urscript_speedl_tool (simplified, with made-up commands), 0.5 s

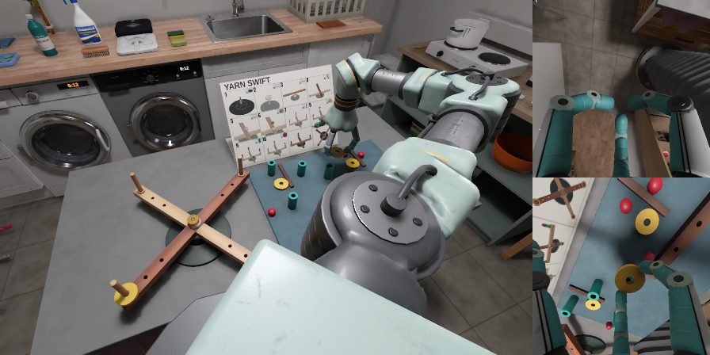R 213 523 613, 0 100 0, 37 0 -93, 100, tips 0 -110 130, 35 18 149, -22 12 145. L -469 338 -181, 0 100 0, 47 0 88, 22, tips 0 19 133, 17 -10 133, -16 -9 133. Base. Head -61 47. Camera 633, 0 73 68, 100 0 0

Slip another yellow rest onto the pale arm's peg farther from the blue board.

right: speedl(in_tool([-0.237, -0.045, -0.048, 0.00, -0.01, 0.02]), a=5)
right: rq_move(102)
right: set_thumb([0.000, 0.000, 0.000])
right: set_index([0.000, 0.000, 0.000])
right: set_middle([0.000, 0.000, 0.000])
left: speedl(in_tool([0.000, 0.000, 0.000, 0.00, 0.00, 0.00]), a=5)
left: rq_move(215)
left: set_thumb([0.000, 0.000, 0.000])
left: set_index([0.000, 0.000, 0.000])
left: set_middle([0.000, 0.000, 0.000])
set_base([0.000, 0.000, 0.000])
set_head([0.00, 0.00])
